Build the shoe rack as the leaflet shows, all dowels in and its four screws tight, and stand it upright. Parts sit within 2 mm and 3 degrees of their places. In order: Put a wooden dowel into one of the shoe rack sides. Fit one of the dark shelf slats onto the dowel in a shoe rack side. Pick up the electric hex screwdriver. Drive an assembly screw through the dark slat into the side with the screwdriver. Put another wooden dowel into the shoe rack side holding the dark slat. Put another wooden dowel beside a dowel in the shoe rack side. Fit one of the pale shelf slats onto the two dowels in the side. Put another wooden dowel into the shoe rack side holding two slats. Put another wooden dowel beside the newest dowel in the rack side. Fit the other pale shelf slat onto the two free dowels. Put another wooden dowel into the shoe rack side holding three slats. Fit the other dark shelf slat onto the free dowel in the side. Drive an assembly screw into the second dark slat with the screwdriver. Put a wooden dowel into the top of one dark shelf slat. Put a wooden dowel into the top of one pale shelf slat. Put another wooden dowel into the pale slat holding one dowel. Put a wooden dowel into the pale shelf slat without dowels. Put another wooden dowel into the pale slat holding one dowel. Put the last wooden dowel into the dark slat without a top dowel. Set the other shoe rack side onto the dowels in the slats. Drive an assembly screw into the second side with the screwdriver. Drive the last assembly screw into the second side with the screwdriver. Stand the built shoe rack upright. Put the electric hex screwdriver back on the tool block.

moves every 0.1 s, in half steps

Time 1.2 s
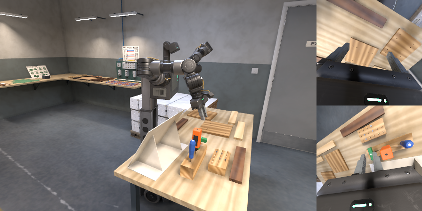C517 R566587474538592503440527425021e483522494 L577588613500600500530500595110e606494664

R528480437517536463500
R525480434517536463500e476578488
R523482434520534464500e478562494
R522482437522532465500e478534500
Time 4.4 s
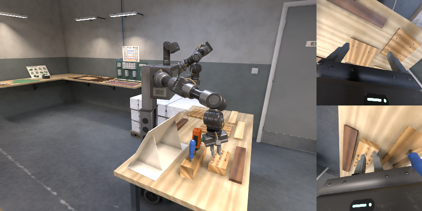C517 R577628447518598513403519487021e535548493 L577588613500600500530500595110e606494664

R526560526478488531500
R522546523481490523500
R517534519487492516500
R510520513491494510500
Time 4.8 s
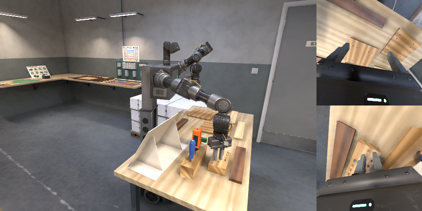C517 R582637451502600502402502480021e540551495 L577588613500600500530500595110e606494664

R506514508494496507500
hold
hold
hold
R502506499
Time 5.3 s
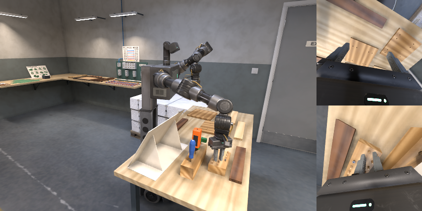C517 R582639452500600500402500478021e542551495 L577588613500600500530500595110e606494664

R502512499
R502520499
R500520500
R500520500
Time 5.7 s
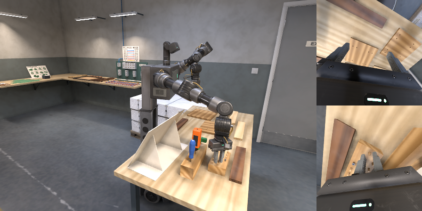C517 R582642452500600500402500478021e543554496 L577588613500600500530500595110e606494664

R500516500
R500514500
R500510500
hold
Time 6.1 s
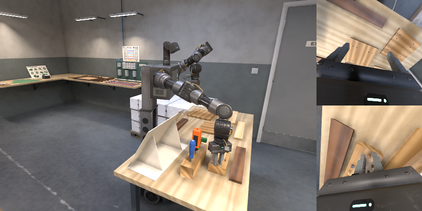C517 R582645452500600500402500479021e544556496 L577588613500600500530500595110e606494664

hold
hold
R500500500500500500479
hold
hold
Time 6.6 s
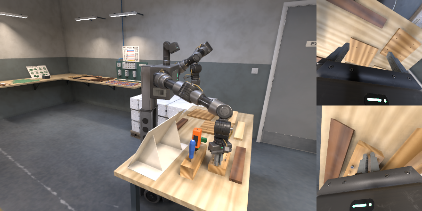C517 R582645452500600500402500478010e544556497 L577588613500600500530500595110e606494664

hold
hold
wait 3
R501490502
R501480502
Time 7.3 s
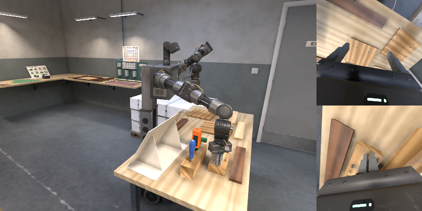C517 R583644452500600500402500479006e544556497 L577588613500600500530500595110e606494664

R501462502
R500450504500494500500
R505450511500482500500
R509460522501470502500
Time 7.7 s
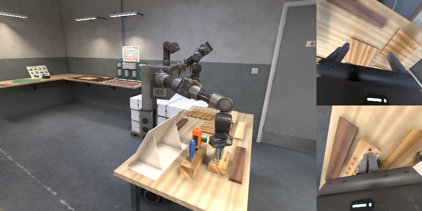C517 R583636453500600500404500471006e542550495 L577588613500600500530500595110e606494664

R515470531501460502500
R516472534501454502500
R519472540501450502500
R517472543501448502500e494464500
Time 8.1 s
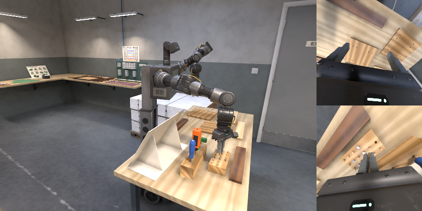C517 R587630460499600500419499442006e540545495 L577588613500600500530500595110e606494664

R519472546501448502500
R520474550501446502500
R521476552501446502500
R522480554503448501500
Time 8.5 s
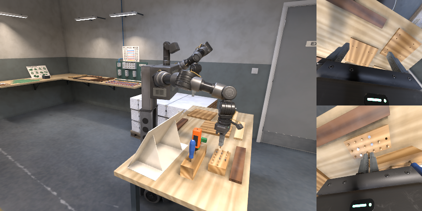C517 R591625470498600500445499416006e539539495 L577588613500600500530500595110e606494664

R524480557502448499500
R524480559500448500500
R523482562501448502500
R524484564501448502500
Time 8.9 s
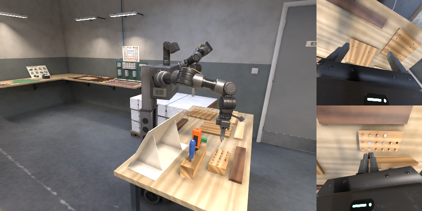C517 R595621482497600499479499402006e540535496 L576588613500600500530500595110e606494664

R525486566501446502500
R525488567501446502500e519478514
R524490570503448501500e524478516
R524492570503448501500
